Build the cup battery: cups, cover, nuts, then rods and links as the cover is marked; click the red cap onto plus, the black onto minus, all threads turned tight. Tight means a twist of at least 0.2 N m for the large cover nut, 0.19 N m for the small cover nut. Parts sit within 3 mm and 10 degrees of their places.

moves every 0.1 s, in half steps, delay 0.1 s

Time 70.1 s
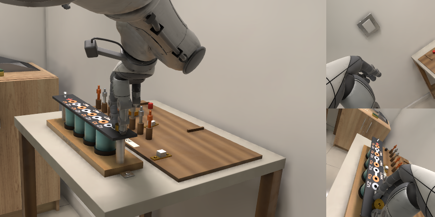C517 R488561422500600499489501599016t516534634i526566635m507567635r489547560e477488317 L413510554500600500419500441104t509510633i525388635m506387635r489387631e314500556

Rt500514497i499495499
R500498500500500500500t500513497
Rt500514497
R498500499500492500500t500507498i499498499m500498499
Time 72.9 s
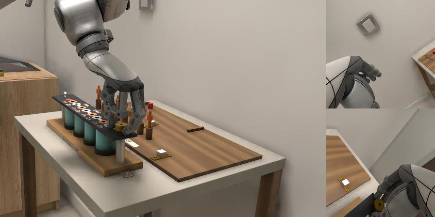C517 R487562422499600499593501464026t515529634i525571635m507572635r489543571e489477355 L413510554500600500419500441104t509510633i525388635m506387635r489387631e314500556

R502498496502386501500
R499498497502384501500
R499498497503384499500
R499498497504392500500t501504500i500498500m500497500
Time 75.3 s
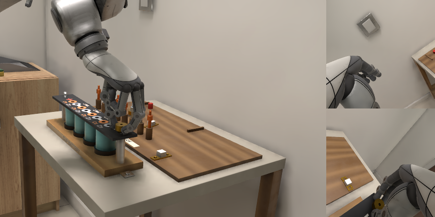C517 R488562423499600501577501436016t516535634i526567635m507567635r489547560e492478366 L413510554500600500419500441104t509510633i525388635m506387635r489387631e314500556

R500498496498614499500t500511497
R499496497498614499500t500512497e505508531
R500498496500614500500t500511497
R500498496500614500500t500511497
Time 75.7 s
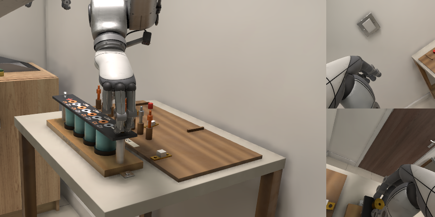C517 R488562423500600500508500400016t516535634i526567635m507567635r489547560e492480372 L413511554500600500419500441104t509510633i525388635m506387635r489387631e314500556

R498498495500614500500t500511497e510522478
R497496496501612503500t500511497
R497496496502612501500t500512496
R497498496502612501500t500512496
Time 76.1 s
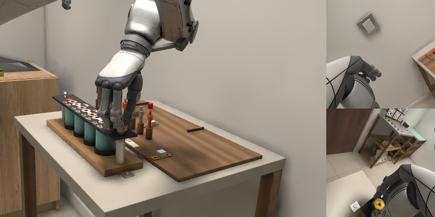C517 R488562423500600500434500425016t516534634i526567635m507567635r489547560e494484365 L413510554500600500419500441104t509510633i525388635m506387635r489387631e314500556

R497498496502612501500t500512496
R497496496502612501500t500512497
R497496496502614501500t501512497
R496496498502614501500t500512497
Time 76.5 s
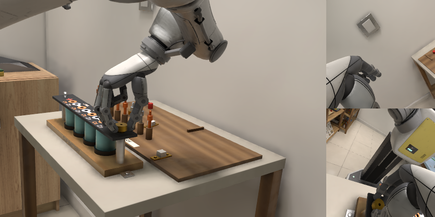C517 R488562422501600499400501494016t516534634i526567635m507567635r489547560e492487348 L413510554500600500419500441104t509510633i525388635m506387635r489387631e314500556

R496496498503614499500t501512496e463502402
R496496498503612499500t501512496
R496496498503612499500t500512496
R496498498503612499500t500512497e455514414
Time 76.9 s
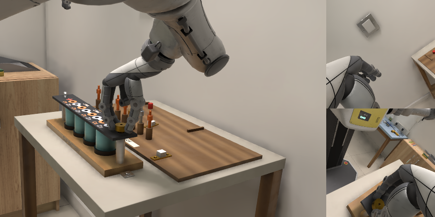C517 R488562422500600499426501568016t516534634i526567635m507567635r489547560e484487328 L413510554500600500419500441104t509510633i525388635m506387635r489387631e314500556

R496496500503606499500t500512497
R496496500503596499500t500512497i498496499e465508448
R497496501503570499500t500512497
R497496501503534499500t500512497
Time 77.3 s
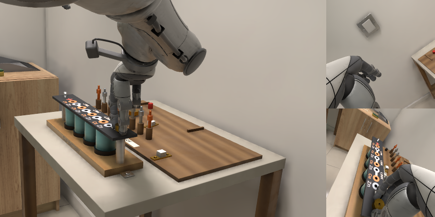C517 R488562422499600499489501599016t516535634i526567635m507567635r489547560e477489317 L413510554500600500419500441104t509510633i525388635m506387635r489387631e314500556

Rt500512497
R497496501501500498500t500512496
Rt500512496
Rt500512496
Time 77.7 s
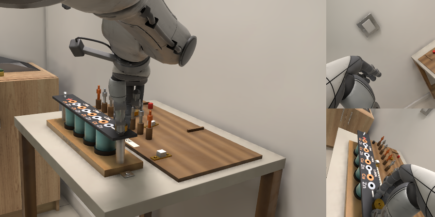C517 R488562422499600500498500600016t516534634i525567635m507567635r489547560e476489316 L413510554500600500419500441104t509510633i525388635m506387635r489387631e315500556

R497496501501490498500t500506498i500498499m500498499
R497498501501474498500t500500501i500499500m500499500
R497498501498446499500t500499500i500501500m500501500
R498498499498416499500
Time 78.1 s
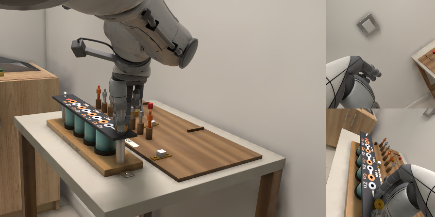C517 R488562422500600500486500599018t516533635i526567635m507567635r489547560e478490318 L413510554500600500419500441104t509510633i525388635m506387635r489387631e314500556

R498500499500394500500t500500499i500502500m500501500
R498500499502384501500t500499500m500501500
R497500501502382501500t500499500i500502500m500502500e556504596
R497498501500384500500t500499500i500501500
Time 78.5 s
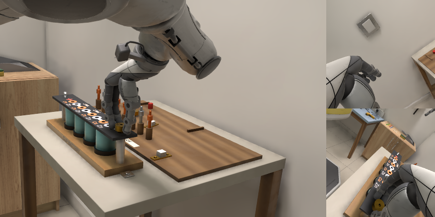C517 R488562422500600500423500564022t515531634i526569635m507569635r489547560e488492332 L413510554500600500419500441104t509510633i525388635m506387635r489387631e314500556

R497498501498384499500t500498500r500498504
R498500499496384498500e536498609
R498500499498384499500
R498498499498384499500r500499503
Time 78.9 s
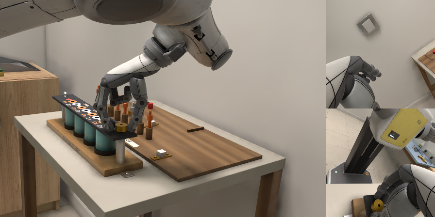C517 R488562422500600501401500488025t515529634i526570635m507570635r489545564e495492351 L413510554500600500419500441104t509510633i525388635m506387635r489387631e314500556

R499498497497384496500i500501500m500501500r500499505e513488588
R499498497497384496500r500499505
R499498497497384496500r500499504e499478566
R501500498499384497500e487460558
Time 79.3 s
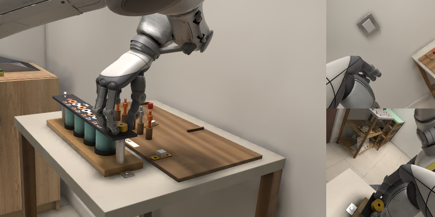C517 R487562422499600501441500419026t515529634i526571635m507571635r489544569e497489366 L413510554500600500419500441104t509510633i525388635m506387635r489387631e314500556

R501498498499384497500e474436550
R499496497499384497500r500500501e474442530
R500496496500384496500
R502498496500384496500e487474485
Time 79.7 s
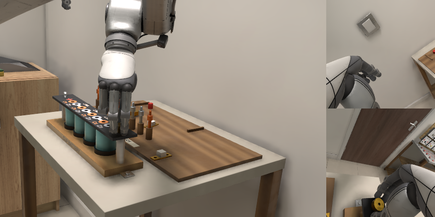C517 R487562423498600500518501402026t515529634i526571635m507571635r489543571e492479371 L413510554500600500419500441104t509510633i525388635m506387635r489387631e314500556

R502498496501384498500
R501498498501384498500e486482447
R499498497501386498500
R499498497501384498500
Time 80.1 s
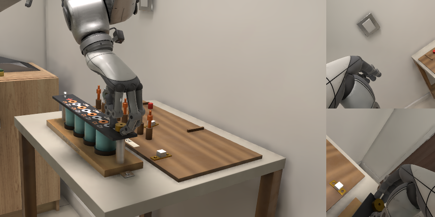C517 R488562423499600500584501446026t515529634i526571635m507571635r489543571e490476361 L413510554500600500419500441104t509510633i525388635m506387635r489387631e314500556

R499498497503384499500
R502498496503384499500
R500498496503386499500
R500498496502386501500
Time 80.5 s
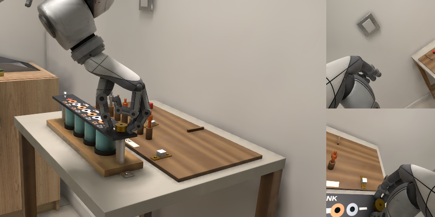C517 R488562423500600499597501524026t515529634i526571635m507571635r489543571e485482335 L413510554500600500419500441104t509510633i525388635m506387635r489387631e314500556

R499498497502392501500t501504500i500498500m500497500
R501498498504402502500t501505500i500497500m500495500
R503496499504430500500t501505500i500497500
R503496499506466501500t501504500i500496500m500501500
